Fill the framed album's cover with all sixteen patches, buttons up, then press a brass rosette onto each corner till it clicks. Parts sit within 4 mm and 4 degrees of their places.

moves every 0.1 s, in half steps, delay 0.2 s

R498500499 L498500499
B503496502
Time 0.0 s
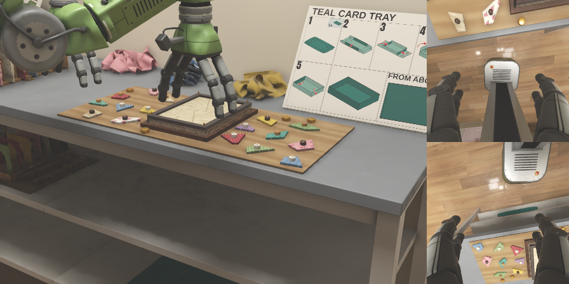C522 R492579499500600500426500567126t518426647i518574647m482574647r482426647e429542463 L421579549500600500575500434126t518574647i518426647m482426647r482574647e349534527

B509487508
B518475515
B526464522
R516506499 B532457527
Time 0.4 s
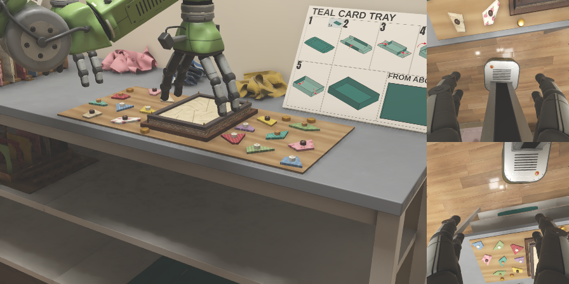C522 R499578501501600500424501565126t518426647i518574647m482574647r482426647e436542464 L425579549501600500577499436126t518574647i518426647m482426647r482574647e355534526

B534453529
B534453528
B531458526
B525466522
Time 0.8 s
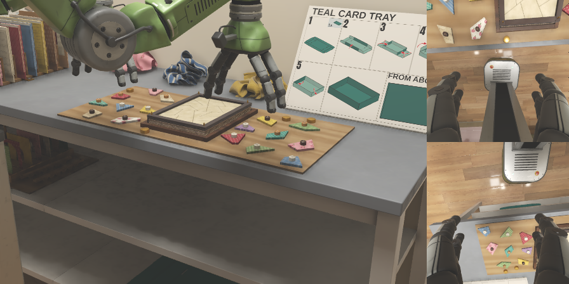C522 R522580508499600500419500559126t518426647i518574647m482574647r482426647e461542466 L445579550500600500581500442126t518574647i518426647m482426647r482574647e375534522

B517476516
B508488508
hold
hold
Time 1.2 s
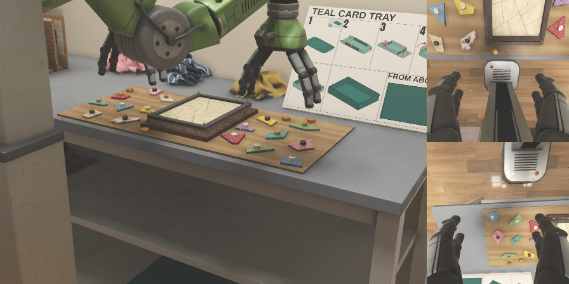C522 R534580514499600500416500555126t518426647i518574647m482574647r482426647e475542469 L455579553500600500584500446126t518574647i518426647m482426647r482574647e386534520

hold
hold
hold
hold
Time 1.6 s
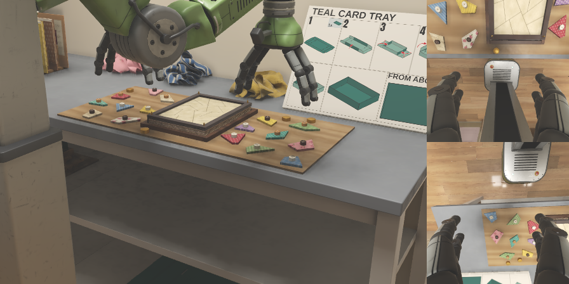C522 R531579513500600500416500555126t518426647i518574647m482574647r482426647e475542469 L453579552500600500584500446126t518574647i518426647m482426647r482574647e386534520

hold
hold
hold
hold
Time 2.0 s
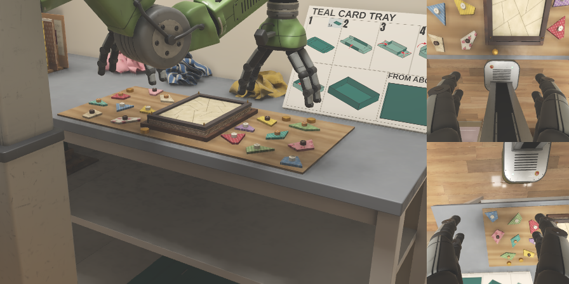C522 R533579514500600500416500555126t518426647i518574647m482574647r482426647e476542469 L454579552500600500584500446126t518574647i518426647m482426647r482574647e387534520

R498504499e500506500 L498506499e500506500
R500520500e500520500 L500520500e500520500
R500538500e500536500 L500536500e500536500
R500548500e500548500 L500548500e500546500
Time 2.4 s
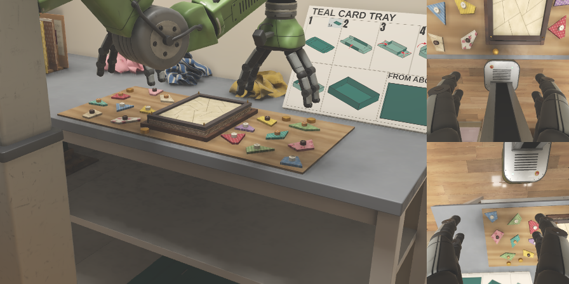C522 R532581514500600500416500555126t518426647i518574647m482574647r482426647e476544469 L454581552500600500584500446126t518574647i518426647m482426647r482574647e387536520

R498554499e500552500 L498554499e498550499
R498550499e498550499 L499550497e500550500
R498546499e500546500 L499544497e500546500
R498538499e500540500 L498536499e500540500
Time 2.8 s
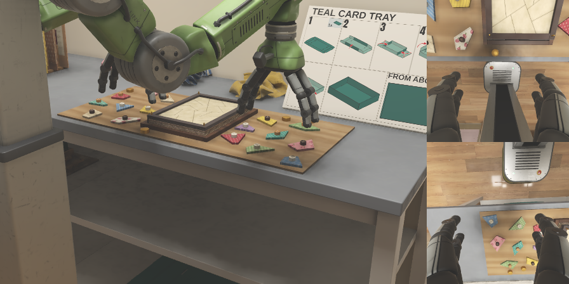C522 R533592514500600500416500555126t518426647i518574647m482574647r482426647e475555469 L454592552500600500584500446126t518574647i518426647m482426647r482574647e386547520

R499524497e500530500 L498526499e500532500
hold
R498500499
hold
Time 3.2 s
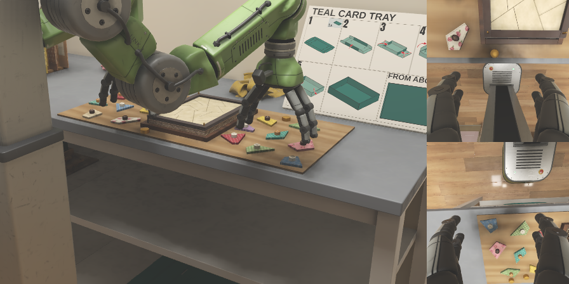C522 R533598514500600500416500555126t518426647i518574647m482574647r482426647e476561469 L454598552500600500584500446126t518574647i518426647m482426647r482574647e387553520

L498500499
hold
Rt500504500i500496500m500496500r500504500 Lt500495500i500505500m500505500r500495500
R500500500t500510500i500490500m500490500r500510500 L500500500500496500500t500490500i500510500m500510500r500490500
R504500506503500499500t500512500i500489500m500489500r500511500 L501500503497488501500t500488500i500512500m500512500r500488500
R511500519504502497500t500510500i500489500m500489500r500511500 L503500508496476503500t500490500i500511500m500511500r500489500
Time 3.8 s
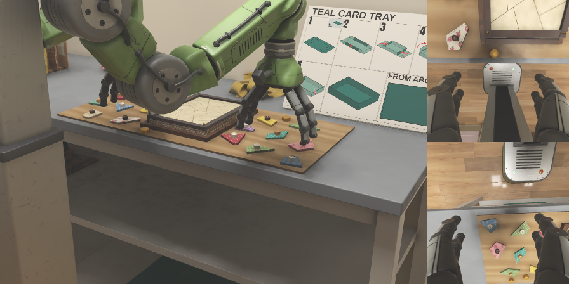C522 R533598514500600500416500555122t518431647i518569647m482569647r482431647e476561469 L454598552500600500585500447122t518569647i518431647m482431647r482569647e387553520

R519500534504502496500t500507500i500489500m500489500r500511500 L504500515495462502500t500493500i500511500m500511500r500489500
R529500553506502496500t500505500i500489500m500489500r500511500 L505500525493454501500t500495500i500511500m500511500r500489500
R537502568509504496500t500505500i500489500m500489500r500511500 L505504534492450503500t500495500i500511500m500511500r500489500
R544504581509504496500t500506500i500489500m500489500r500511500 L507506544492448503500t500494500i500511500m500511500r500489500
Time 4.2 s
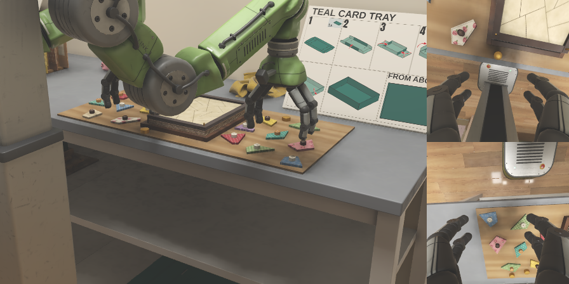C522 R537598521502600503417500556096t518442647i518555647m482555647r482445647e481563473 L455598556499600495595499470096t518558647i518445647m482445647r482555647e391554522

R545504588507504495500t500507500i500489500m500489500r500511500 L505506552491448500500t500493500i500511500m500511500r500489500
R544504587508504493500t500508500i500489500m500489500r500511500 L504506554492448498500t500492500i500511500m500511500r500489500e526500524
R539506582510502494500t500509500i500489500m500489500r500511500 L502508553492448498500t500491500i500512500m500512500r500488500
R535506578510502494500t500509500i500488500m500488500r500512500 L502506553492448498500t500491500i500512500m500512500r500488500
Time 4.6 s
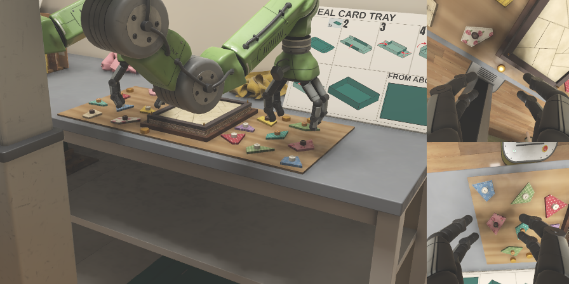C522 R548600539506600508419500558075t518450647i518542647m482542647r482458647e492566485 L457599566501599488600500509075t518549647i518458647m482458647r482542647e397555527

R530504573510504494500t500509500i500488500m500488500r500512500 L502506555493448496500t500491500i500512500m500512500r500488500
R527506567510504494500t500509500i500487500m500487500r500513500 L502508555495448497500t500491500i500512500m500512500r500488500
R522506563510502494500t500512500i500487500m500487500r500513500 L502508555496448496500t500488500i500513500m500513500r500487500
R519506559510502494500t500512499i500494499m500494499r500506499 L501508556494448495500t500488500i500506500m500506500r500494500
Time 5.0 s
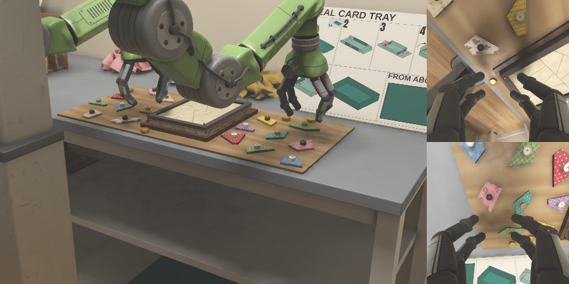C522 R555601555510599513420500560050t518462647i518528647m482528647r482472647e499566494 L458601578508598484589500547050t518538647i518472647m482472647r482528647e402557533

R515506555510504494500t500513499i500494499m500494499r500506499 L499506555495448493500t500487500i500506500m500506500r500494500
R510506547508504493500t500509500i500498500m500498500r500502500 L499506555495448493500t500492499i500504499m500504499r500496499
R504506540508504493500t500505499i500488497m500488497r500512497 L500504554496448494500t500489496i500519493m500519493r500481493
R501504534510504494500t500501500i500499500m500499500r500501500 L500504549497448492500t500496500i500501500m500501500r500499500
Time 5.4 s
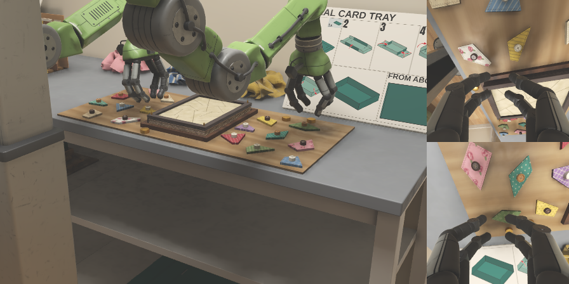C522 R560603567514597518421500562027t518477646i518520646m482520646r482480646e502565500 L460603590519597484564500577027t518523647i518481647m482481647r482519647e404562539

R498502526509502496500t500502500i500499500m500499500r500501500 L498504544497448492500t500494499i500507498m500507498r500493498
R497502519507502495500t500513496i500485494m500485494r500515494 L497502537497448492500t500500502i500491503m500491503r500508503
R495502513507504495500t500500501i500502501m500502501r500498501 L497500528499452493500
R496500507507504495500t500500501 L497500519501458494500i500494502m500494502
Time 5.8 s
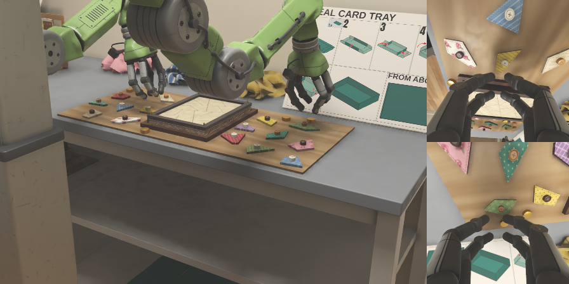C522 R560604574519595523423500564008t518485645i518509644m482509644r482491644e502566502 L460604602530595492525501597015t518517646i518486645m482486645r482514645e404566543

R496500503504502496500 L498500513501468494500r500503501
Ri500505501m500505501r500495501e493486492 L499500506500482496500
Re496484494 Lr500501500
Re498486495 L498500499500498500500
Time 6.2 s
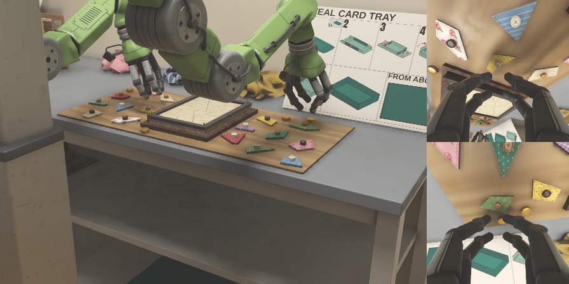C522 R560604576522594526424500565020t518481647i518517647m482517647r482483647e500566501 L460604604534594498506500600020t518518647i518482647m482482647r482518647e403568541

Re499488497 Le500502500
hold
hold
hold
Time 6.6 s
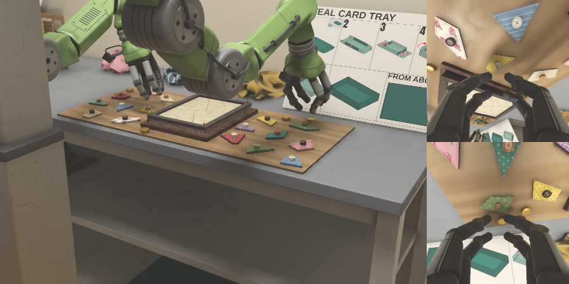C522 R560604576522594526424500565021t518482647i518518647m482518647r482482647e500564501 L460604604534594498505500600021t518518647i518482647m482482647r482518647e403568541

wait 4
R499496497 L499496497
hold
hold
hold
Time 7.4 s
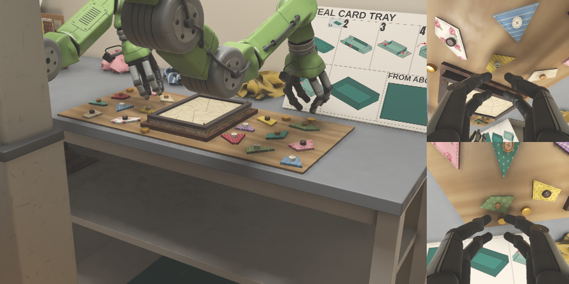C522 R560604575522594526424500565021t518482647i518518647m482518647r482482647e500564500 L460604604534594498505500600021t518518647i518482647m482482647r482518647e403568541

L498502499
L499508497
L499514497
L500520496
L498522495
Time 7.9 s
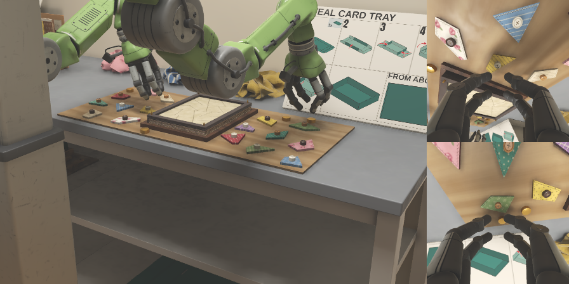C522 R560604575522594526424500565021t518482647i518518647m482518647r482482647e500564500 L460606604534594498505500600021t518518647i518482647m482482647r482518647e403569541

L497522496
L498522499
L499520497
L499510497
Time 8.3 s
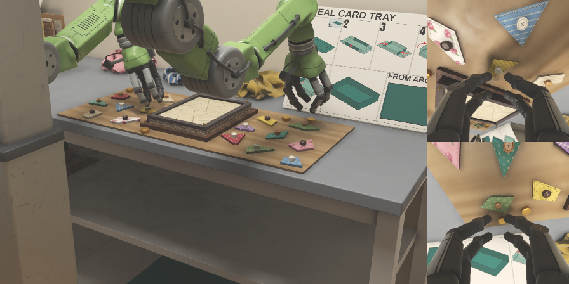C522 R560604575522594526424500565021t518482647i518518647m482518647r482482647e500564500 L460611604534594498505500600021t518518647i518482647m482482647r482518647e402570539

L498504499t500497500i500503500m500503500r500497500
Lt500495500i500505500m500505500r500495500
Lt500495500m500505500
Lt500495500i500506500m500506500r500495500
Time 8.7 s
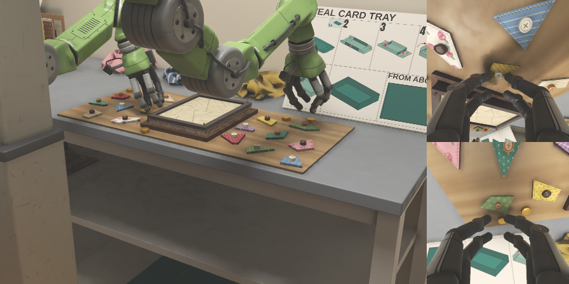C522 R560604575522594526424500565021t518482647i518518647m482518647r482482647e500564500 L460612604534594498505500600018t518517647i518482647m482483647r482517647e402570539

Lt500500499i500505500m500506500r500495500
L499502497i500501500m500506500r500495500
Lm500506500r500495500
Lm500505500r500495500
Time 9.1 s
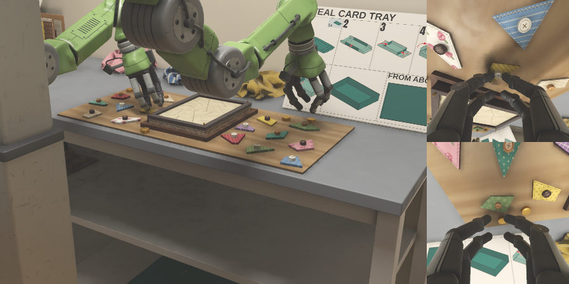C522 R560604575522594526424500565021t518482647i518518647m482518647r482482647e500564500 L460612604534594498505500600012t518514647i518487647m482490647r482511647e402570539

Lt500500501r500495500
Lt500498500i500504499m500503498r500497499
Lr500498498
L499498497t500497499i500506499m500505498r500497498
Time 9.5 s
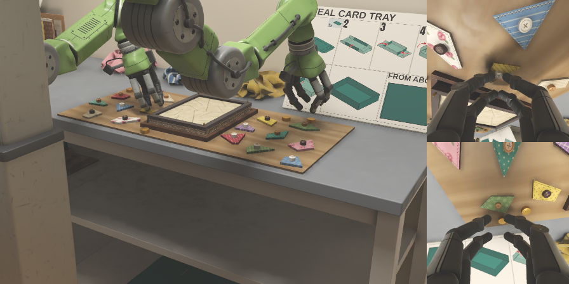C522 R560604575522594526424500565021t518482647i518518647m482518647r482482647e500564500 L460612604534594498505500600012t518515647i518487647m482494648r482507647e402570539

L499494497
L503482499
L507470499500496500500
L525462499500492500500
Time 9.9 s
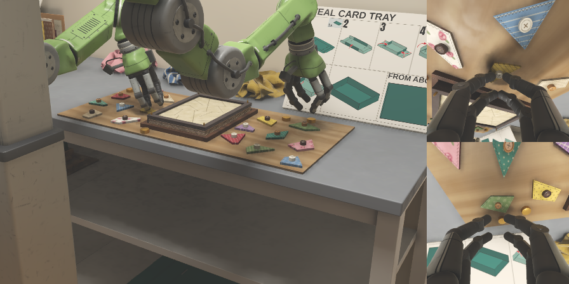C522 R560604575522594526424500565021t518482647i518518647m482518647r482482647e500564500 L460611604534594498505500600010t518515647i518489647m482495647r482508647e402570539

L546462498500488500500
L573466497500484500500
L598468498501482498500
L614478497501480498500
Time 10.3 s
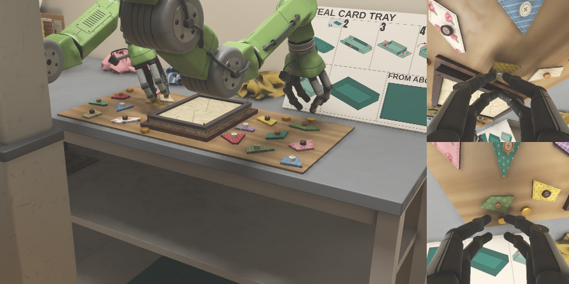C522 R560604575522594526424500565021t518482647i518518647m482518647r482482647e500564500 L468604603534594500498500600010t518515647i518489647m482495647r482508647e407568543

L620488498500480500500
L620494498500482500500
L614496497501482498500
L598500498501480498500
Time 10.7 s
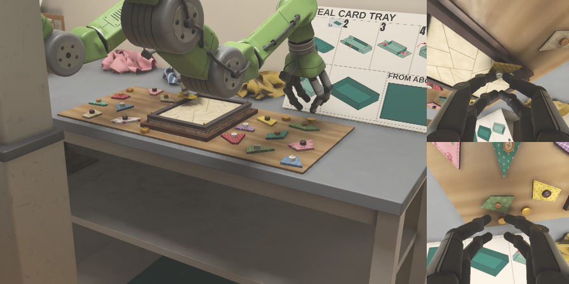C522 R560604575522594525424500565021t518482647i518518647m482518647r482482647e500564500 L492601603533594505484500599010t518515647i518489647m482495647r482508647e421564549

L580500498501480498500
L555504498501484498500
L534508499501488498500
L519510498501492498500
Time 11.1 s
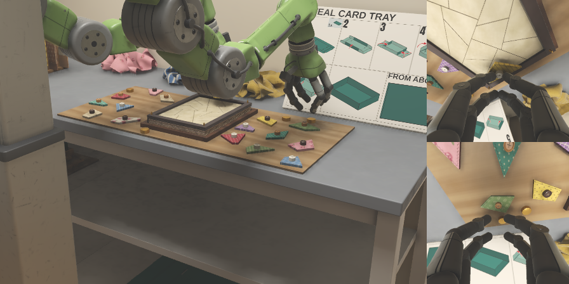C522 R560604575522594526424500565021t518482647i518518647m482518647r482482647e500564500 L513601602532594510470500595010t518515647i518489647m482495647r482508647e432559551

L507506499
L498504499
hold
hold
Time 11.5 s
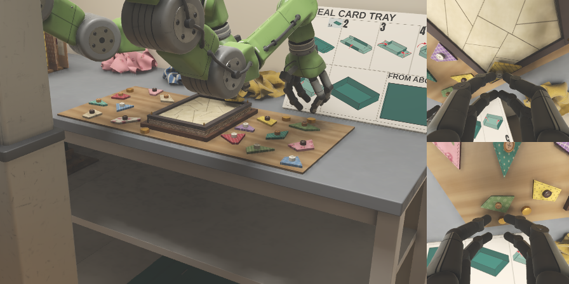C522 R560604575522594526424500565021t518482647i518518647m482518647r482482647e500564500 L517603602532594512466500594010t518515647i518489647m482495647r482508647e434559551

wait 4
L496500500
hold
hold
hold
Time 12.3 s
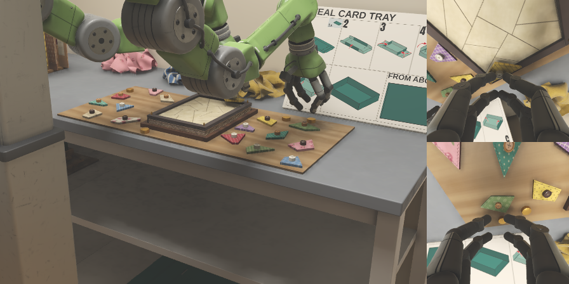C522 R560604575522594526424500565021t518482647i518518647m482518647r482482647e500564500 L516603602532594512466500594010t518515647i518489647m482495647r482508647e434559551

R496504500 L495500497502498501500
R496510500 L493502496
R494520499 L493504496502498501500
R494528499
R496532498 L496502498
